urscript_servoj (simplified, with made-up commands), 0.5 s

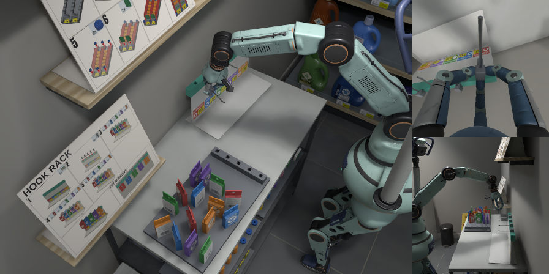R joints -17 37 66 -14 60 -13, 643 144 1095, 25 -12 -96, 80 59 14, 15, tips 0 -17 146, 15 8 145, -12 7 144. Torso joints 307. Base. Camera 107 1094 2184, 31 -53 -79, -86 -50 0
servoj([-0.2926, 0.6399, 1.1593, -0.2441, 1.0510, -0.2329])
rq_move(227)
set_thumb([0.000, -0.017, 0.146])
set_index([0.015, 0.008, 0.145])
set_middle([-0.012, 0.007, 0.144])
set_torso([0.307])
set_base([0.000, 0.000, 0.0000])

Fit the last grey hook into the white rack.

servoj([-0.1827, 0.8956, 0.6306, -0.0997, 1.2567, -0.7105])
rq_move(253)
set_thumb([0.000, -0.008, 0.142])
set_index([0.005, 0.001, 0.139])
set_middle([-0.004, 0.002, 0.140])
